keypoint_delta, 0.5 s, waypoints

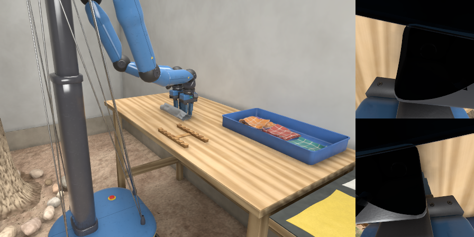R 65 463 1445, -2 100 7, 84 -3 55, 23. L 13 463 1524, 6 100 -3, -84 3 -54, 23. Base. Camera 478, 0 32 95, 100 -1 0

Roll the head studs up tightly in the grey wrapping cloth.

R510501506504500503497501498 L510502507503501502496501497 B500500500
